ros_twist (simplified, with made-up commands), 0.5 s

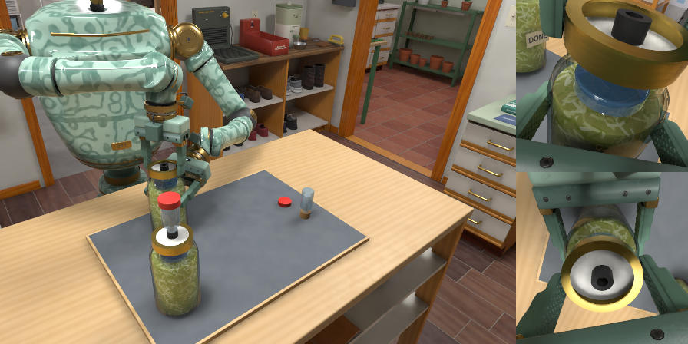R 510 54 1041, 6 -5 -100, 67 74 0, 73. L 514 50 963, 60 -75 -28, -78 -62 0, 89. Base. Camera 1274 -95 1482, -77 39 -51, 43 90 4

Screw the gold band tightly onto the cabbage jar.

right_twist: {linear: {x: -0.002, y: 0.000, z: -0.013}, angular: {x: 0.11, y: 0.13, z: -0.01}}
right_gripper: {position: 0.063}
left_twist: {linear: {x: 0.000, y: 0.000, z: 0.000}, angular: {x: 0.00, y: 0.00, z: 0.00}}
left_gripper: {position: 0.079}
cmd_vel: {linear: {x: 0.000, y: 0.000}, angular: {z: 0.000}}
